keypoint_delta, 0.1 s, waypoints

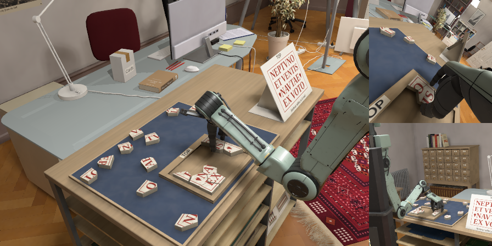R 88 726 975, -2 100 1, 49 0 87, 37, tips 19 17 149, 19 94 150, 8 53 76, -13 51 67. Base. Camera 777, -3 55 84, 100 5 0

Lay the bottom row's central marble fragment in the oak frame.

R495485500502500504498500496t500502500i500498500m500499505r500499504 B500500500
